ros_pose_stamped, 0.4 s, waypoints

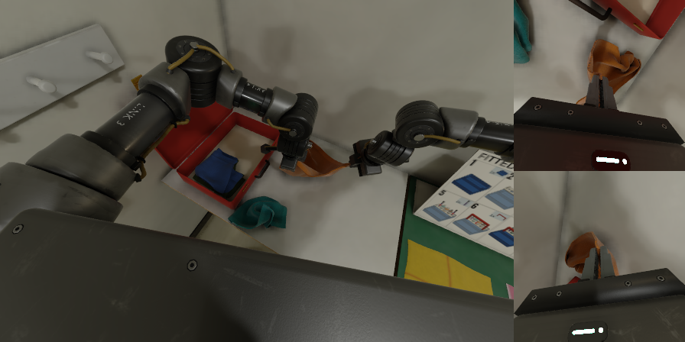R 540 -278 971, 41 -3 -91, -88 -28 -39, 6. L 517 -51 971, 39 -11 -91, 90 -15 40, 4. Base. Head 10 58. Camera 118 12 1504, 52 9 -85, 17 -98 0
right_pose: {position: {x: 0.5399, y: -0.2783, z: 0.9708}, orientation: {x: -0.779, y: 0.591, z: -0.177, w: 0.114}}
right_gripper: {position: 0.0063}
left_pose: {position: {x: 0.5166, y: -0.0511, z: 0.9709}, orientation: {x: 0.750, y: 0.628, z: 0.119, w: 0.170}}
left_gripper: {position: 0.0041}
base: {forward: 0.0000, left: 0.0000, turn_left: 0.000}
head: {pan: 0.175, tilt: 1.013}

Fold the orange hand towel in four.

right_pose: {position: {x: 0.5045, y: -0.3023, z: 1.0179}, orientation: {x: -0.690, y: 0.673, z: -0.203, w: 0.171}}
right_gripper: {position: 0.0076}
left_pose: {position: {x: 0.5108, y: -0.0648, z: 1.0180}, orientation: {x: 0.730, y: 0.629, z: 0.165, w: 0.211}}
left_gripper: {position: 0.0023}
base: {forward: 0.0001, left: 0.0000, turn_left: 0.000}
